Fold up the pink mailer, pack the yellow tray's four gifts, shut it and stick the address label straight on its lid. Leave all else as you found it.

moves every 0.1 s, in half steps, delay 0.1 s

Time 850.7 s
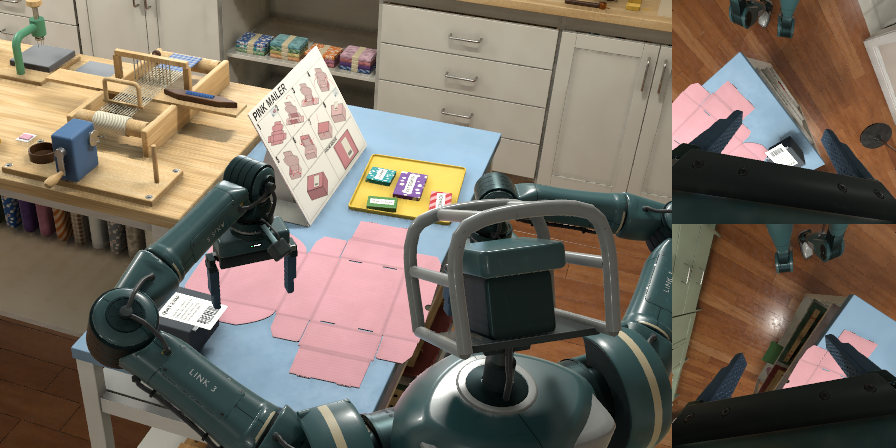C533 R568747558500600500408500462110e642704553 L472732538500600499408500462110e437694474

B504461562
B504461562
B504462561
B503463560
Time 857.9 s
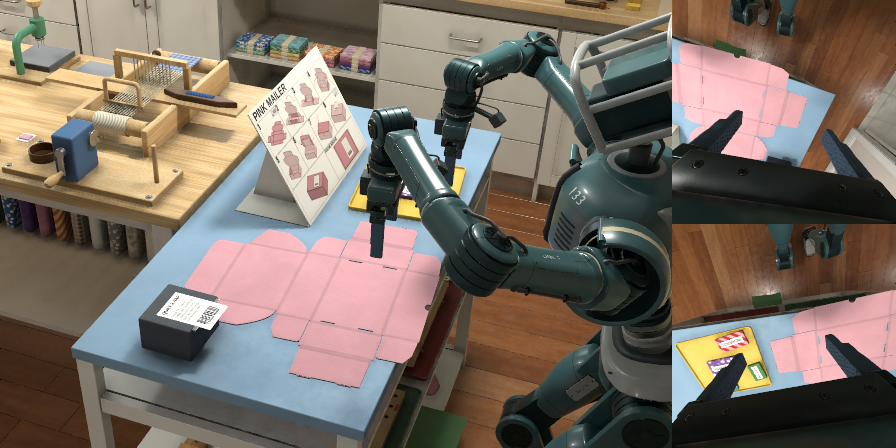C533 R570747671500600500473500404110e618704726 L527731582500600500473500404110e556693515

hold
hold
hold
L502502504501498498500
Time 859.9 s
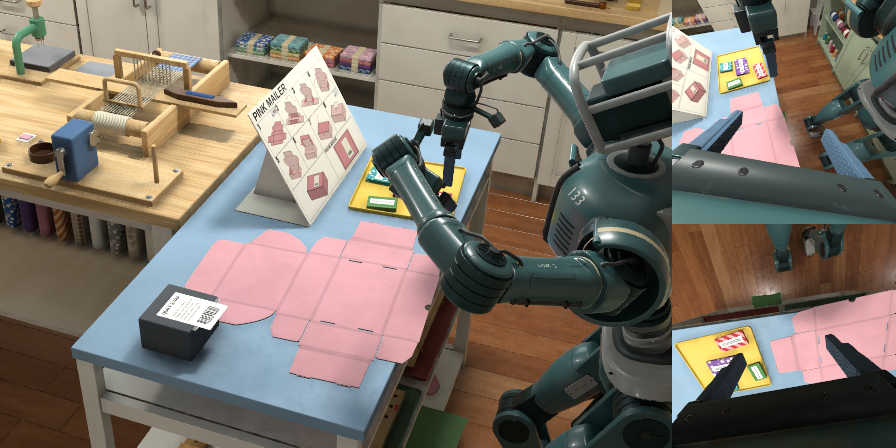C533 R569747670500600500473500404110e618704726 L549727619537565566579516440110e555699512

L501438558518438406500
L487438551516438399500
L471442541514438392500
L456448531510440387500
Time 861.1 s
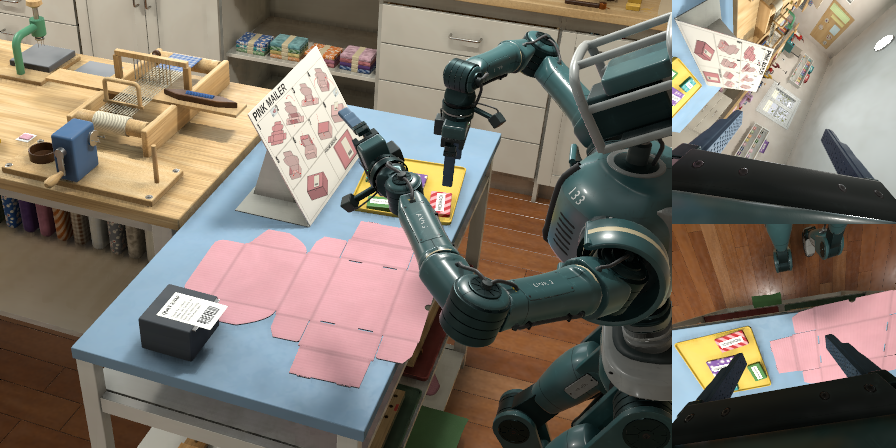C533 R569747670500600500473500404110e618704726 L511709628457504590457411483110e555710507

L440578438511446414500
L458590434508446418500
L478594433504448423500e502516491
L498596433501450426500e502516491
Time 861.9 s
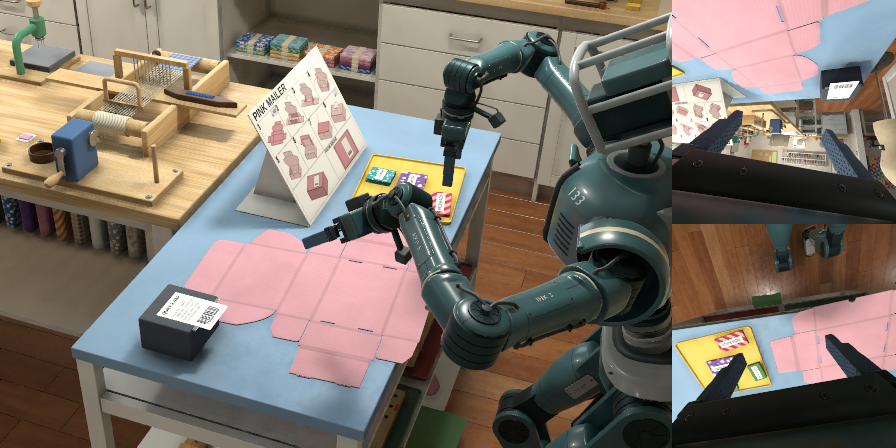C533 R569747670500600500473500404110e618704726 L504746600441567544433490427110e555717503

L550560443487464450500e501508496
L552550447484470456500e500504500
L551540451485474462500e500506500
L548532454487476466500e501506498
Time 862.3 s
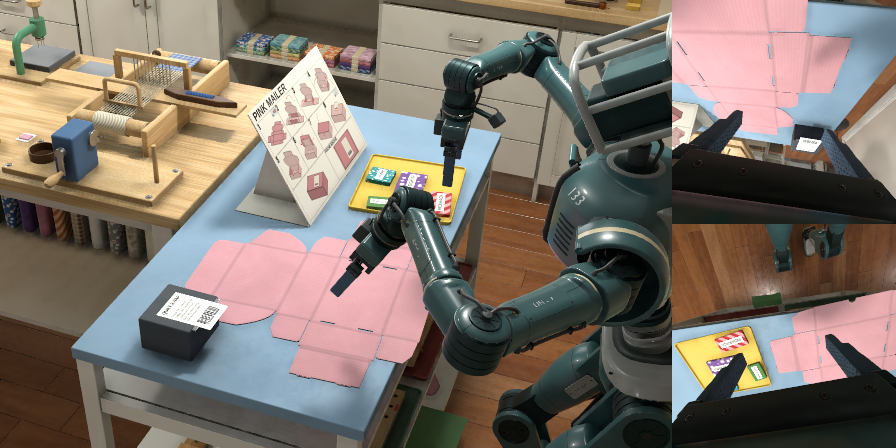C533 R569748670500600500473500404110e618704726 L515759587460589524453503412110e556719502

L543526460487480471500e501504498
L538518466488484477500e500506500
L533514473488486480500e499504502
L528510479490490484500e499502502
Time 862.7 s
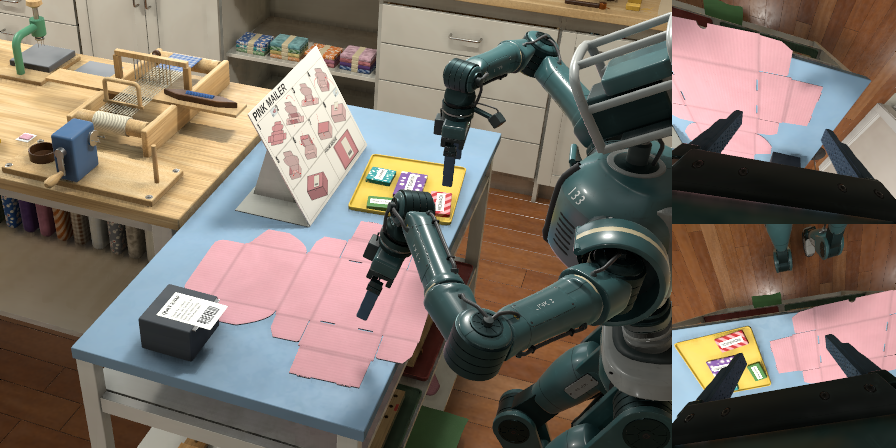C533 R569747670500600500473500404110e618704726 L524763579476597510467502405110e556721501

L518506484493492489500e500502500
L510502490497496495500e500504500
L505502497
L501500498498500499500
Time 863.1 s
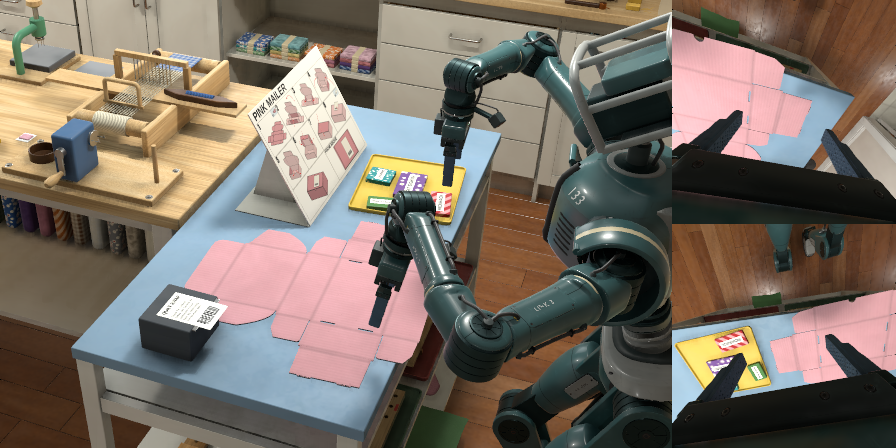C533 R569747670500600500473500404110e618704726 L528765576483598505472500404110e556721501

L500500500
hold
hold
R501500498
R501502493496502499500
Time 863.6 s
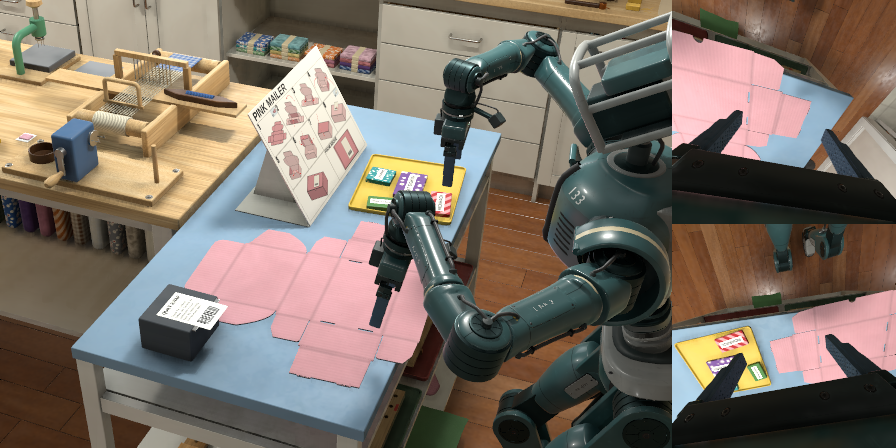C533 R569748670500600500473500404110e618704726 L528765576483598504472500404110e556721501

R500504484490506497500
R500506474485510496500
R502508463479514493500
R502510453474520491500e497508500
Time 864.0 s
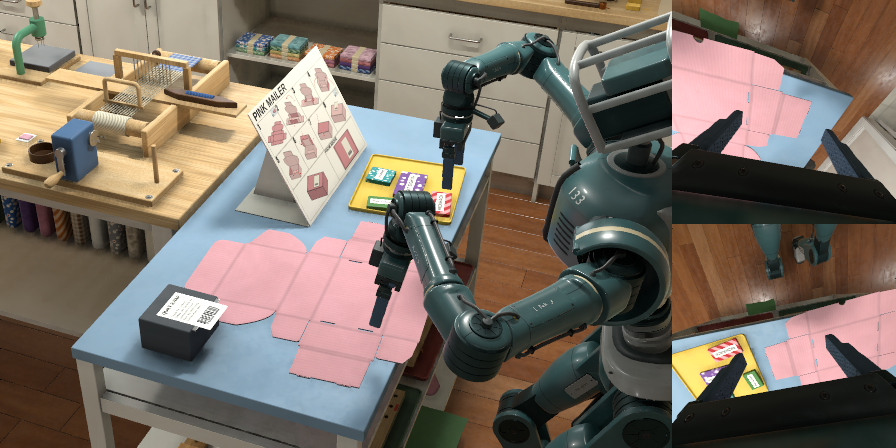C533 R569749666502600492468493406110e618705726 L528765576483598504472500404110e556721501

R500506443468526489500e499508502
R499502435463530485500e496512502
R499496429458536481500e496514502
R494490425453542475500e496516502
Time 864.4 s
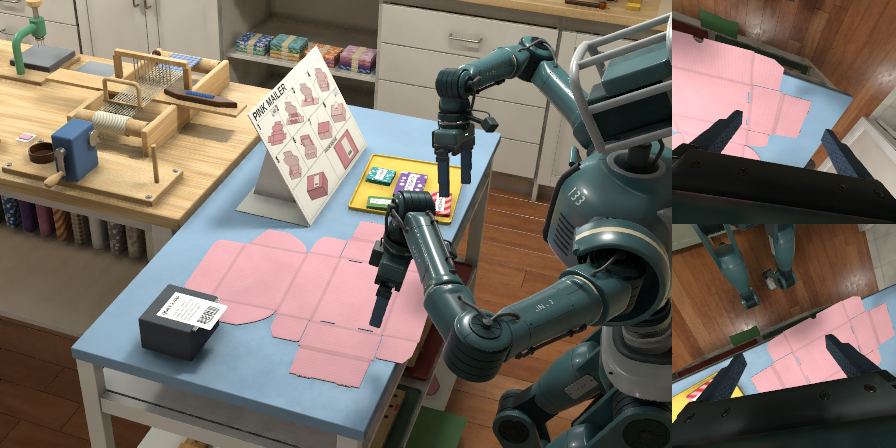C533 R569750653507594466448474418110e617707726 L528765576483598504472500404110e556722501

R489480421450546469500e495522503
R482472421447552464500e493524502
R471462425446558456500e495524503
R458454432442562447500e495528503
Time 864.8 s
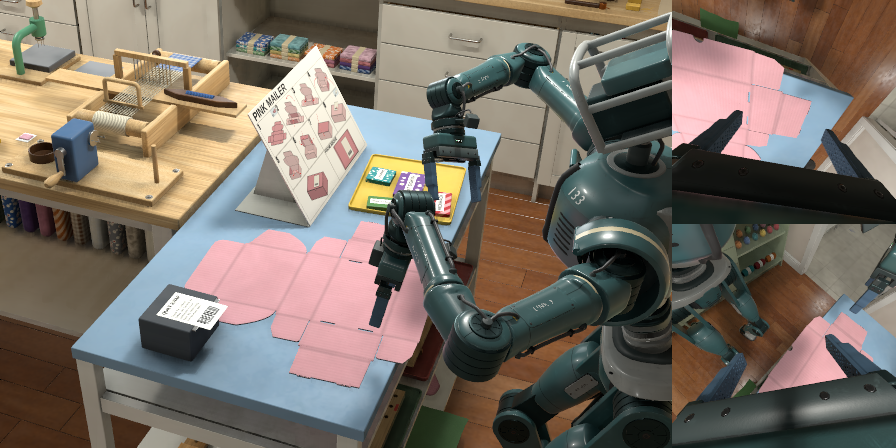C533 R566745636508572431417467456110e615711726 L528765576483598504472500404110e556722501

R443448443440566440500e496526502
R426448460439570432500e496528502
R411452479437572422500e496530502
R396464500435572415500
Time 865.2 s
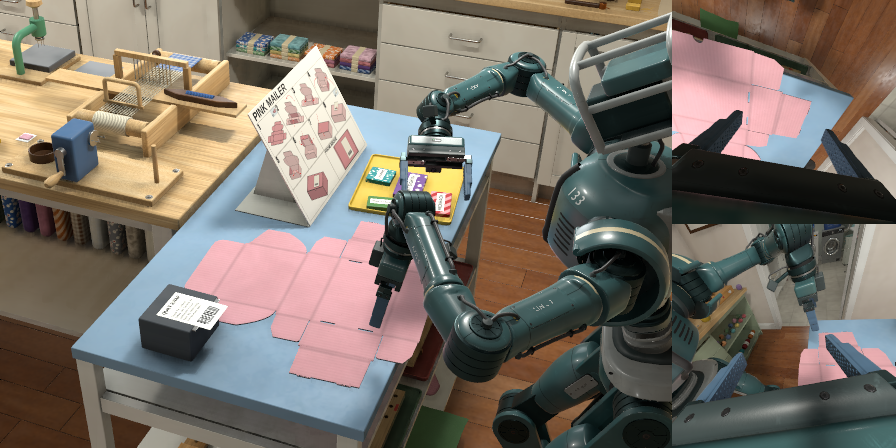C533 R553734625491534406401506512110e614716726 L528765576483598504472500404110e556722501

R384482524433574411500
R378504547433576406500
R379530566432576403500
R388552579432574403500
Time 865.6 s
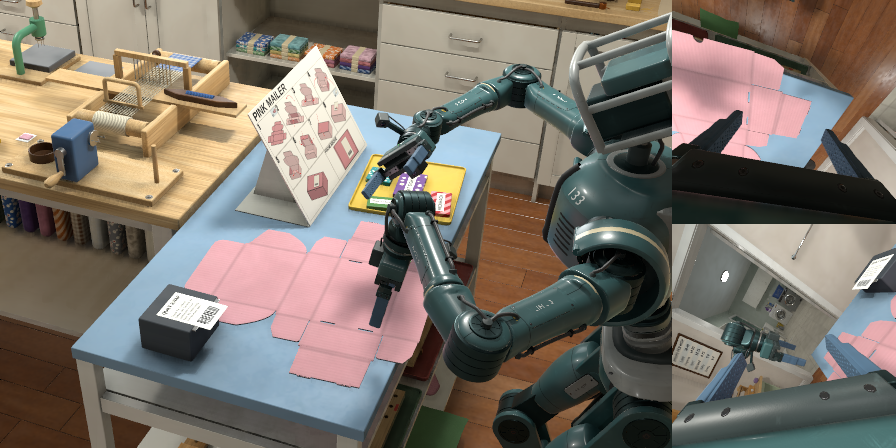C533 R528732631451507413446576536110e613724726 L528765576483598504472500404110e556722501

R409554583429572403500
R434534578426568411500
R458510569422566418500
R479504560421562422500
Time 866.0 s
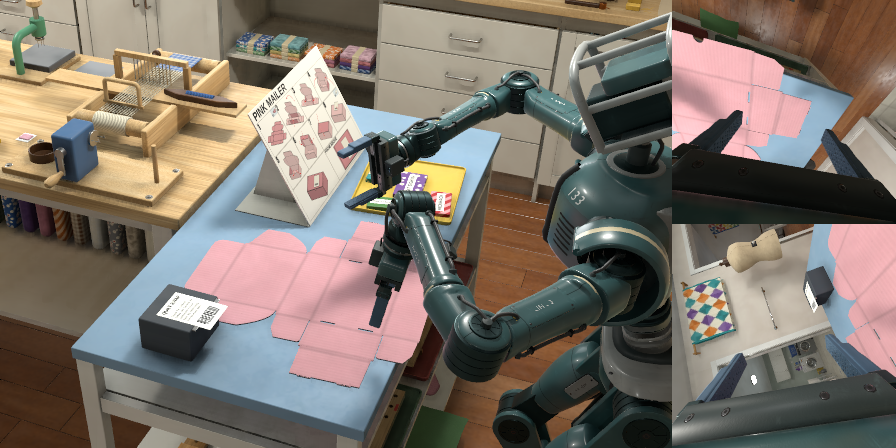C533 R510740648418513444521598493110e613728726 L528765576483598504472500404110e556722501

R499512551424558425500
R517526542428556428500e504514501
R530538535436554430500
R541548531449550432500
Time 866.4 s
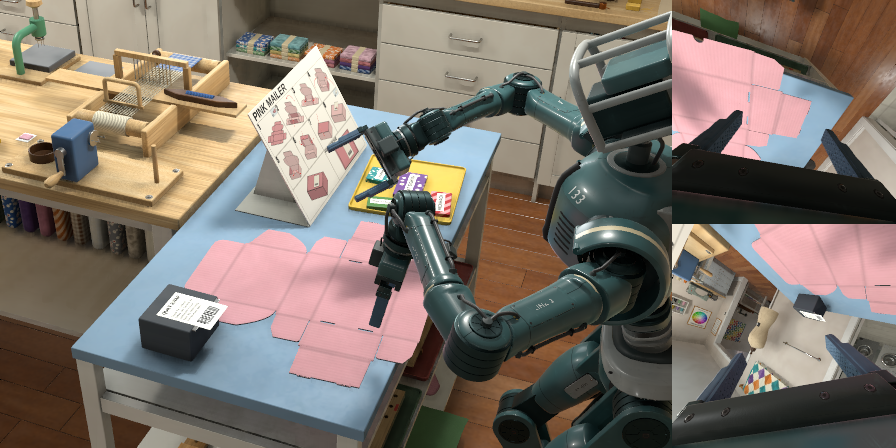C533 R511744659413537468548553430110e614729727 L528764576483598504472500404110e556721501

R548552529461548437500
R555550527471548440500
R562546525479546444500e494500498
R567540522482542449500e495502496
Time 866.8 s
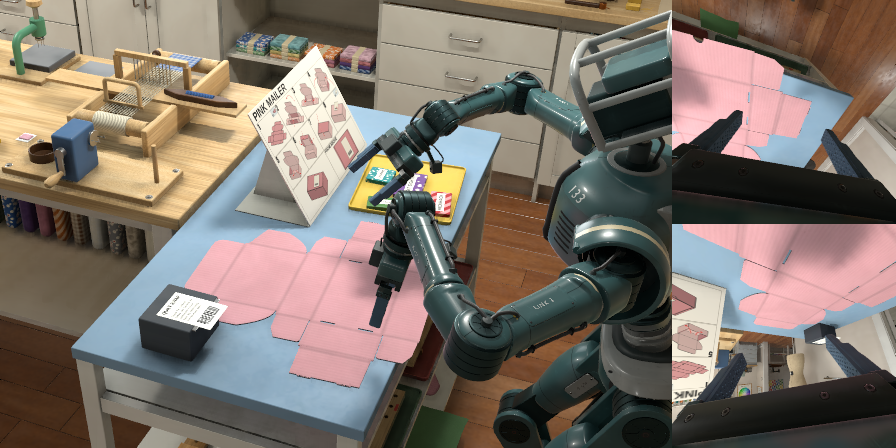C533 R523755665428568483531509405110e614728727 L528765576483598504472500404110e556721501

R570534519487538453500e495500496
R568528517492536457500e497494500
R568522515496534461500e494498498 Le500506500
R564514516499530463500e496496499
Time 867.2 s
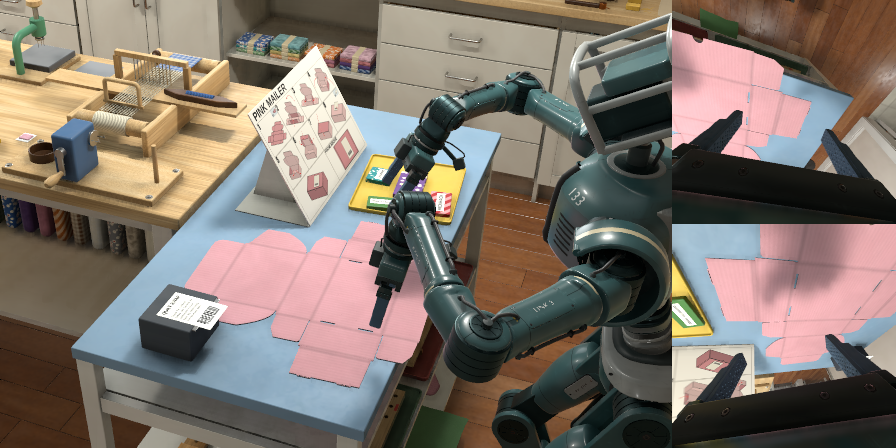C533 R538762669452587493502493400110e614729727 L528765576483599504472500404110e556722501

R558510514501526467500e495496496
R551508513503522471500e497500500
R545502511503518477500e495496496
R538502510502516481500e497500497
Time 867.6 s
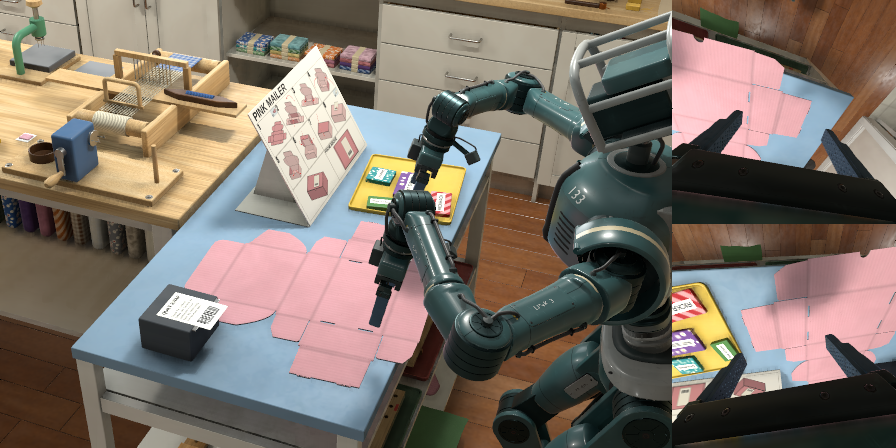C533 R551764672473596501482496402110e613728727 L528765576483598504472500404110e556721501

R531498507503512487500e497496497
R523502506503508490500e497500497
R512498505502504494500e497498497
R506500502501502496500e497500497
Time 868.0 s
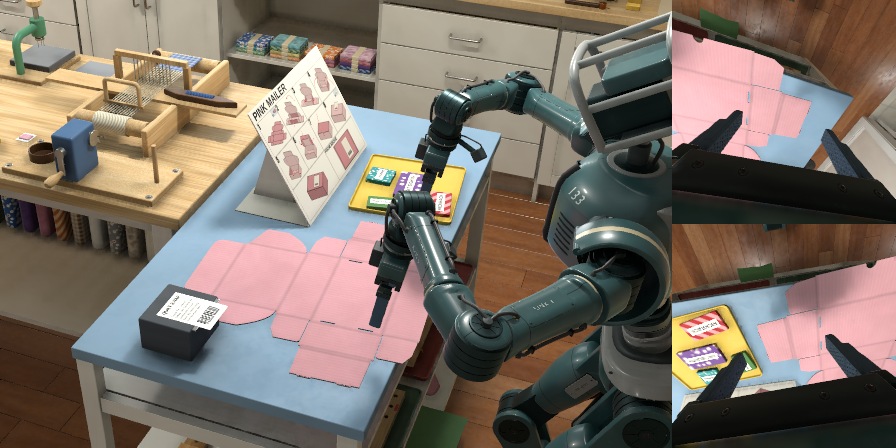C533 R557764673482598505473500404110e613728727 L528765576483598504472500404110e556721501

hold
hold
hold
R500500500500500500487 L500500500500500500487
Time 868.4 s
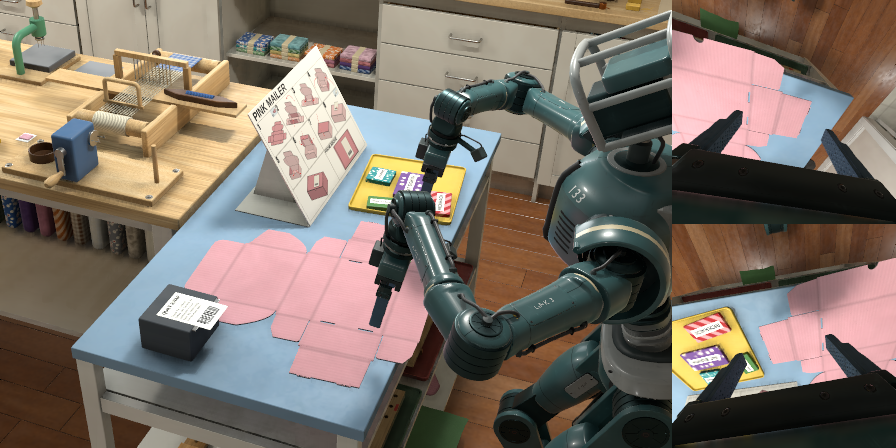C533 R557764673484599505473500404110e613728726 L528765576483598504472500404110e556721501

R500504500 L501506498
R502510501501500498476 L503512497498500499475
R502514501 L501514496
R502516501500500497481 L500514497498500499479
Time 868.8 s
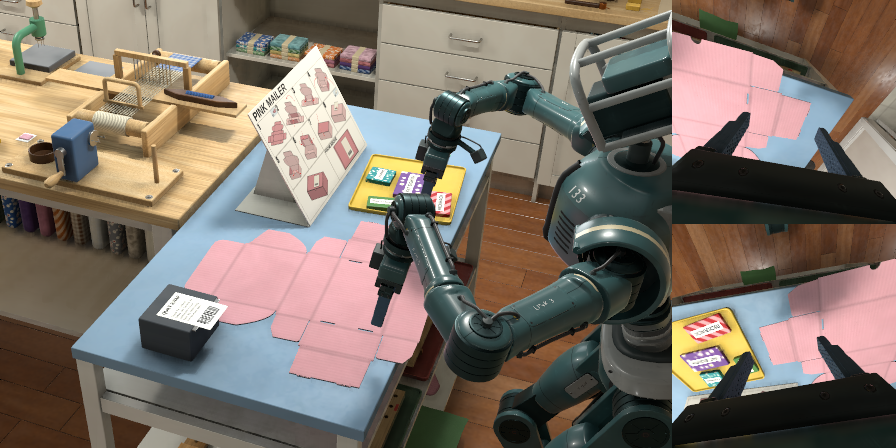C533 R557765674484599505472501404084e613728726 L528766575484599504472499404086e556721501

R502514501500500497500 L501514498498500499500
R502512501501500498482 L501514498497500497481
R500514500501500498500 L501514498
R500514500501500496482 L503514497498500499482
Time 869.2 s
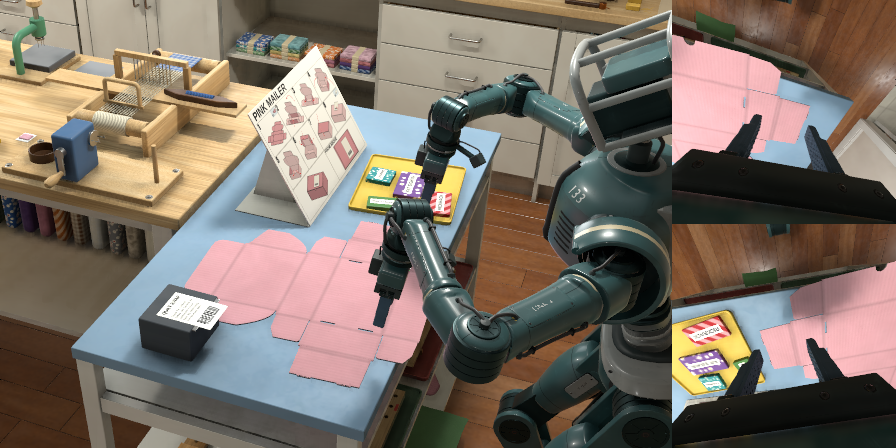C533 R558769674486599506473502404057e613730726 L528769575485599502472498404057e556722501

R502514501 L503514497498500499500
R503514500501500498482 L501514498497500497482
R502514501501500498500 L501514498
R502514501501500498481 L501514496498500499482
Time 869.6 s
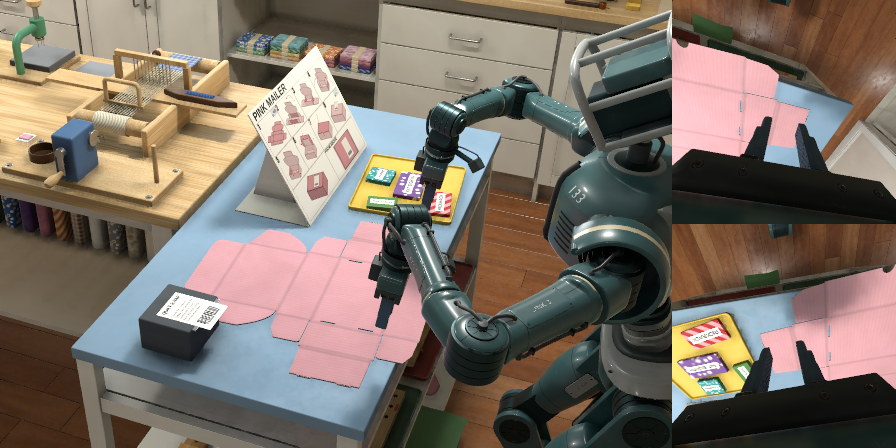C533 R558772674488599507473503404030e613731726 L529773574487599500472497404030e556723502

R502512501500500497500 L501514496498500499500
R502514501501500496487 L501514498498500499487
R502520501 L501520498498500499500
R500528500501500498493 L501530498498500499493
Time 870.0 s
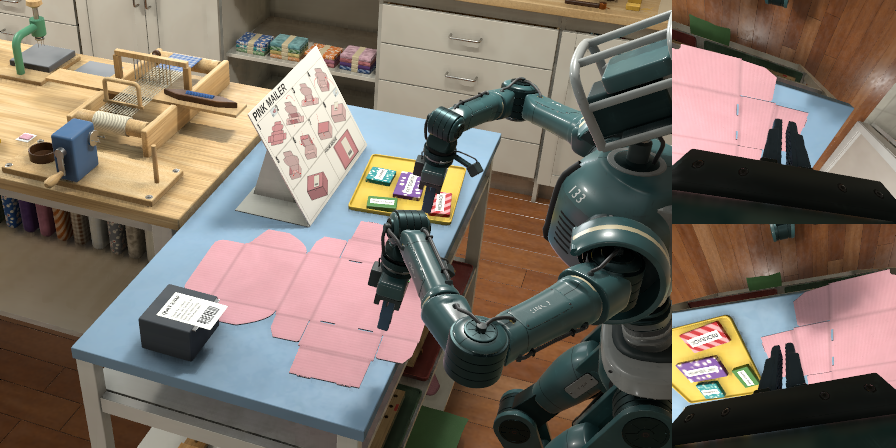C533 R558775674490599507473504404005e612732726 L529776574487599499472496404005e556725502

R500542500 L501542498498500499500
R500558500 L500556500
R500572500 L499570502
R500578500 L499578502e499526504
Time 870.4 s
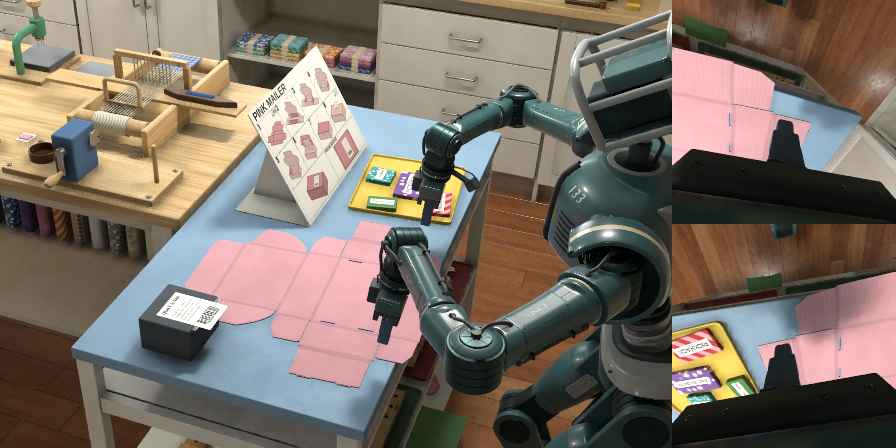C533 R558786674491599508473505404000e613736726 L529786574488599498472495404000e556728502

R501570498 L500572500e499520504
R501558498 L500558500
R500542500 L500542500
R500530500 L500530500
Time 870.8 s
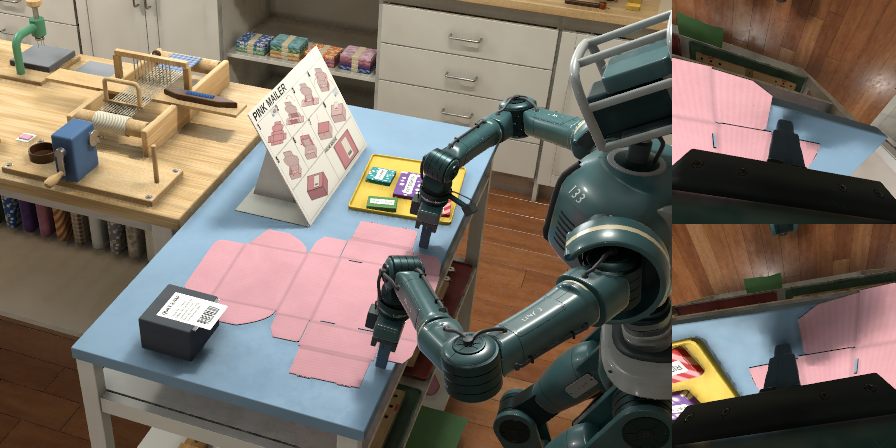C533 R558800674491599508473505404000e614743725 L530801574488599498472495404000e556733503

R500520500 L500518500
L500518500500500497500
hold
hold
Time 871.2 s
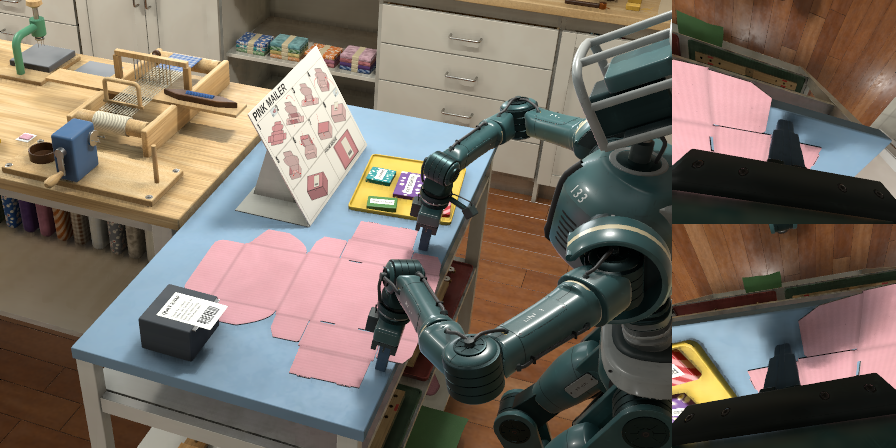C533 R558800674490599508473505404000e614743725 L530802574488599499472495404000e556734503

R499518494 L502516507
R499514486 L505512512
R497510479e485498493 L508510519
R494508472 L510508526
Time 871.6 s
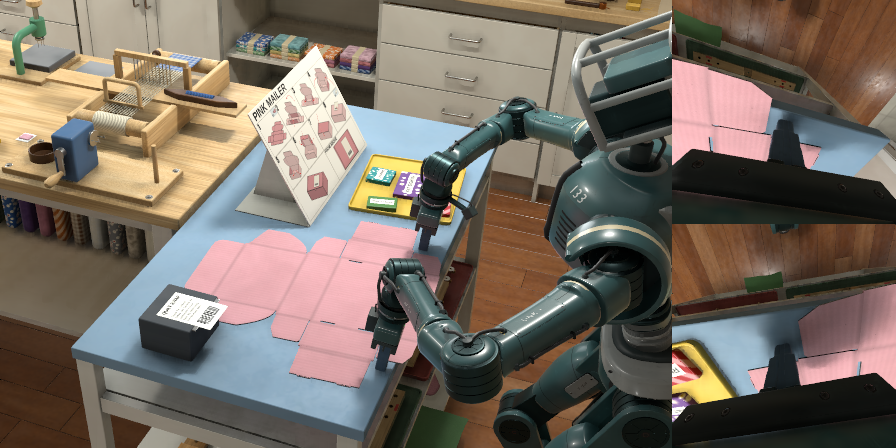C533 R558800674491599509472506404000e614744724 L530802574488599497473494404000e555734503

R496506471 L511506525
R496502473 L511504522
R498502480 L507502516
hold
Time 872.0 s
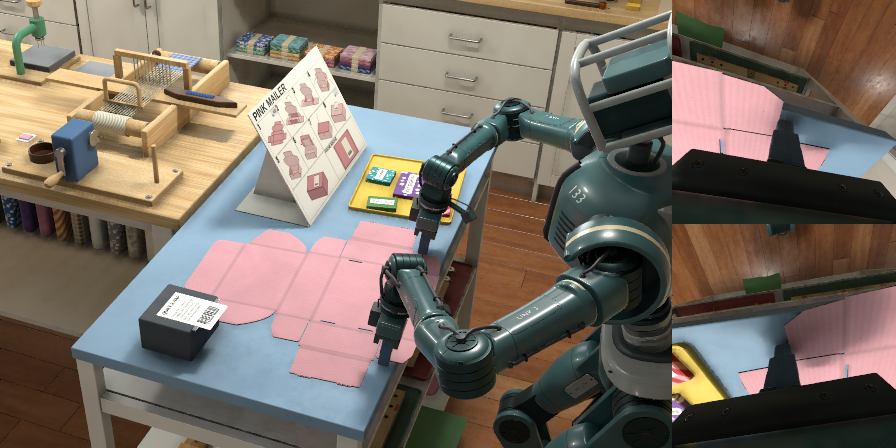C533 R558800670491599509472506404000e610743723 L531801577488599497472494404000e554735506

R497496487 L504498511
R497490487 L504492511
R497480485494498501500 L505480512507502498500
R498470483490496502500 L506470515510502498500
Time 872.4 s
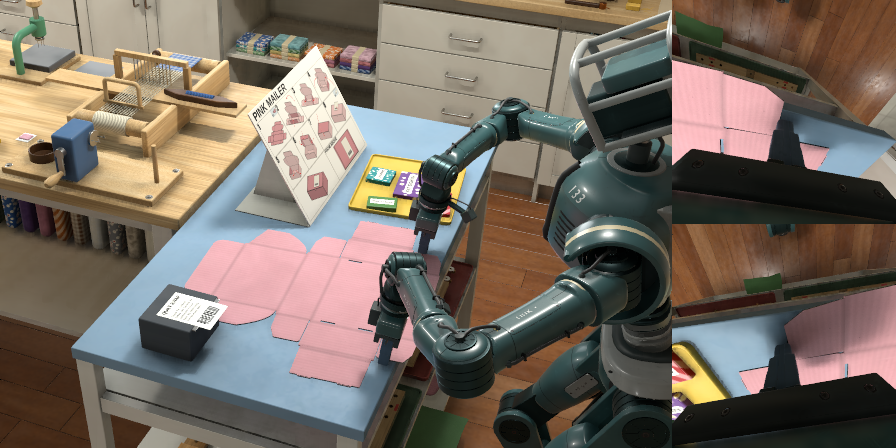C533 R557799670492599509472507404000e610743722 L531801577488599497473494404000e553735506

R497466479486496504500 L508466519514502496500
R495466478483498504500 L508466525521504494500
R495478481486498504500 L510474529533506491500
L512482533541506487500
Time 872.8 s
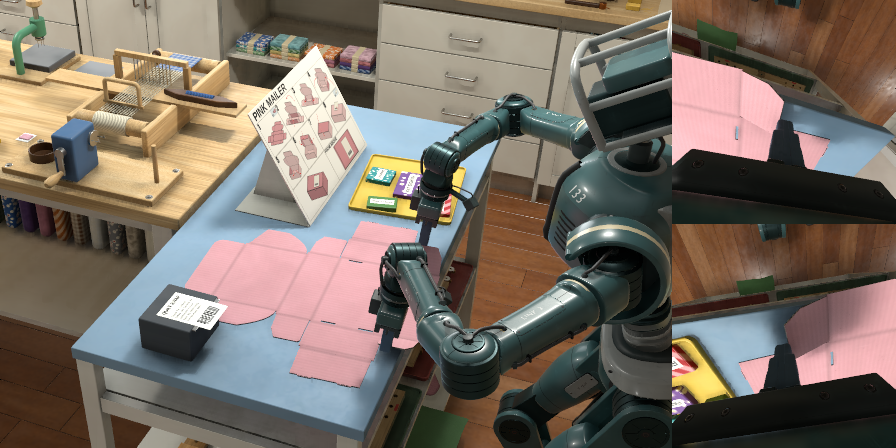C533 R557792668489599502473499404000e611741724 L532793580491599507471504404000e555733504

R498502490494498501500 L514486540539506488500
R498504490 L516490547532506490500
L515492551
L515488548501500498500e473494532
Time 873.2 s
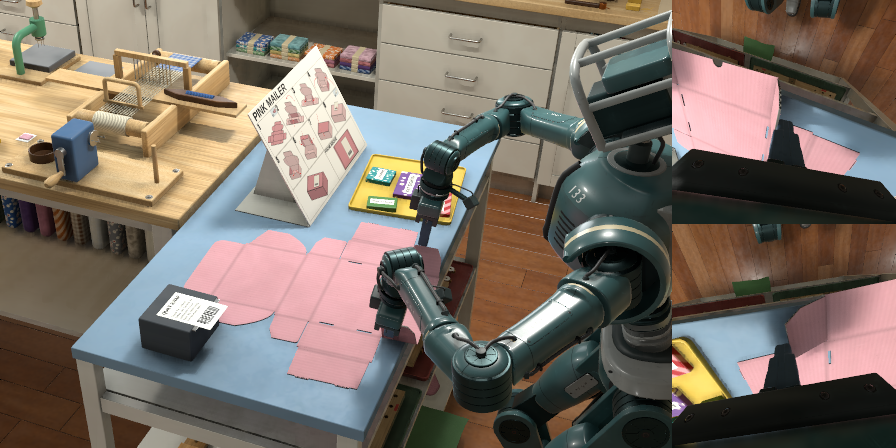C533 R557792667489599500474497403000e611741724 L534790587499595531470529409000e559734499

L515494548496498502500
L515504548495498503500
R502502504497500500500 L514516545
R502506510493500502500 L513526541
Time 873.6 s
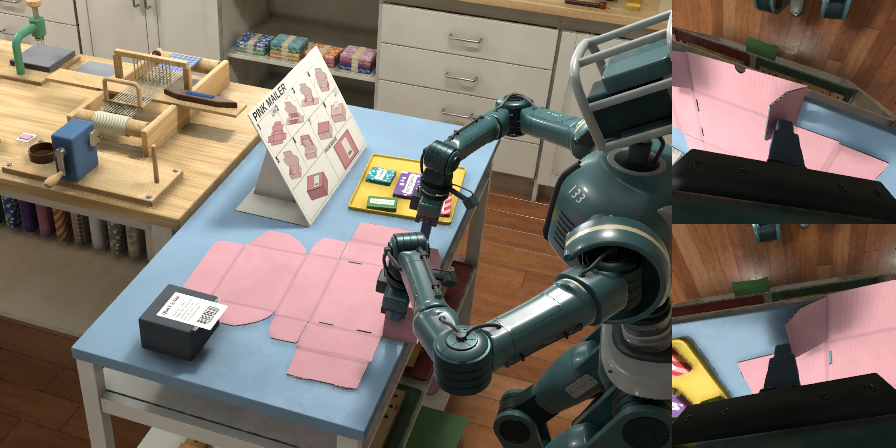C533 R557792667489599499474496403000e611741724 L537790598497596528470526408000e553734507

R504514517489500504500 L509534533
R507520524483498504500 L508536525
R504526517478496505500 L504536517
R501528506474498507500 L503534513
